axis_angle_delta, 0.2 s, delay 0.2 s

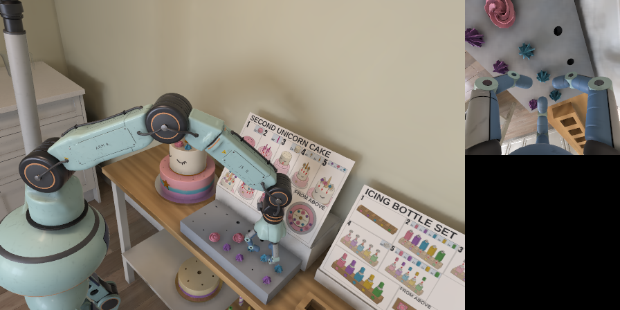R 529 -318 35, 0 0 -100, 77 -64 0, 36, tips 0 -26 133, 22 13 132, -23 13 133. Base. Camera 62 -872 845, 41 73 -54, 89 -44 8

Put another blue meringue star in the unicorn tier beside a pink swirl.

position: 0.2 0.2 -2.1; rotation: 0.05 -0.90 0.44 0.2; gripper: 3.1; thumb: 0.0 0.3 -0.1; index: -0.3 -0.2 -0.1; middle: 0.3 -0.2 -0.1
base: 0.0 0.0 0.0
